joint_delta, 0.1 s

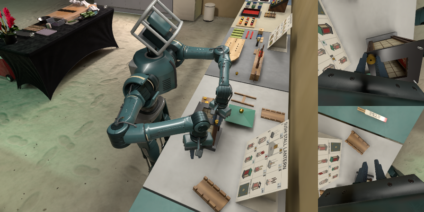R joints 123 75 -112 107 -79 97 -90, 399 -388 320, -1 1 -100, -86 -51 0, 21. L joints 99 3 -101 84 100 -80 -38, 431 -66 232, 0 -1 -100, -89 46 0, 24. Torso joints 486. Base. Camera 502 -935 1086, -33 67 -66, 91 41 -4

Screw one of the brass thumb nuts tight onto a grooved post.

R501500501499501501500500 L493500510498488489221476 B500500500
